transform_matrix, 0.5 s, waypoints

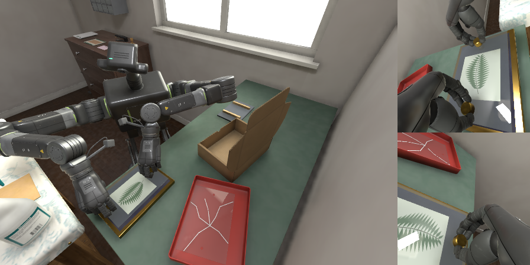R 568 -201 32, -1 0 -100, 97 24 -1, 17, tips 15 31 124, 24 63 125, 5 63 125, -10 40 61, -21 40 55. L 483 -47 30, -1 1 -100, -89 45 1, 17, tips 16 -30 124, 25 -62 125, 6 -62 124, -10 -40 61, -21 -39 55. Base. Camera 934 -32 605, -67 28 -68, 40 92 -1
right matrix: -0.237 0.971 -0.008 0.568 0.972 0.237 -0.002 -0.201 0.000 -0.009 -1.000 0.032; gripper: 0.017; thumb: 0.015 0.031 0.124; index: 0.024 0.063 0.125; middle: 0.005 0.063 0.125; ring: -0.010 0.040 0.061; little: -0.021 0.040 0.055
left matrix: -0.447 -0.895 -0.007 0.483 -0.895 0.446 0.011 -0.047 -0.007 0.011 -1.000 0.030; gripper: 0.017; thumb: 0.016 -0.030 0.124; index: 0.025 -0.062 0.125; middle: 0.006 -0.062 0.124; ring: -0.010 -0.040 0.061; little: -0.021 -0.039 0.055
base: 0.000 0.000 0.000

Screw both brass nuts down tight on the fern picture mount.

right matrix: 0.670 0.742 -0.005 0.570 0.742 -0.670 0.001 -0.200 -0.002 -0.004 -1.000 0.032; gripper: 0.002; thumb: 0.017 0.046 0.120; index: 0.023 0.055 0.123; middle: 0.005 0.055 0.122; ring: -0.010 0.041 0.057; little: -0.021 0.040 0.053
left matrix: -0.990 -0.138 -0.003 0.484 -0.138 0.990 0.007 -0.047 0.002 0.007 -1.000 0.032; gripper: 0.002; thumb: 0.016 -0.045 0.119; index: 0.023 -0.054 0.123; middle: 0.006 -0.056 0.122; ring: -0.010 -0.041 0.057; little: -0.021 -0.040 0.052
